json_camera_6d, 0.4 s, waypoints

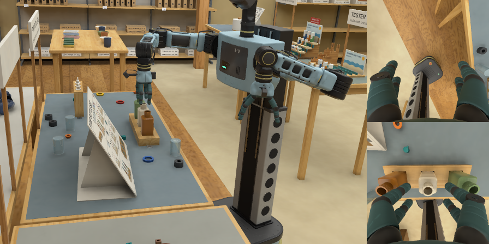R -179 -104 1855, -5 93 37, -25 -37 90, 64, tips 19 -40 131, 19 40 131, -19 40 131, -19 -40 131. L 274 -20 1503, -5 94 35, -99 -8 8, 112, tips 19 66 131, 19 -66 131, -19 -66 131, -19 66 131. Base. Camera 728, 5 -93 -35
{"right": {"position": [-0.179, -0.104, 1.855], "rotation": [-0.967, 0.047, -0.251, -0.250, -0.366, 0.897], "gripper": 0.064, "thumb": [0.019, -0.040, 0.131], "index": [0.019, 0.040, 0.131], "middle": [-0.019, 0.040, 0.131], "ring": [-0.019, -0.040, 0.131]}, "left": {"position": [0.274, -0.020, 1.503], "rotation": [-0.103, 0.344, -0.934, -0.993, -0.084, 0.078], "gripper": 0.112, "thumb": [0.019, 0.066, 0.131], "index": [0.019, -0.066, 0.131], "middle": [-0.019, -0.066, 0.131], "ring": [-0.019, 0.066, 0.131]}, "base": [0.000, 0.000, 0.000]}

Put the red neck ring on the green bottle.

{"right": {"position": [-0.178, -0.106, 1.854], "rotation": [-0.967, 0.049, -0.250, -0.250, -0.368, 0.896], "gripper": 0.074, "thumb": [0.019, -0.048, 0.132], "index": [0.019, 0.048, 0.133], "middle": [-0.019, 0.048, 0.133], "ring": [-0.019, -0.048, 0.132]}, "left": {"position": [0.273, -0.020, 1.503], "rotation": [-0.103, 0.343, -0.934, -0.993, -0.083, 0.079], "gripper": 0.112, "thumb": [0.019, 0.066, 0.131], "index": [0.019, -0.066, 0.131], "middle": [-0.019, -0.066, 0.131], "ring": [-0.019, 0.066, 0.131]}, "base": [0.000, 0.000, 0.000]}
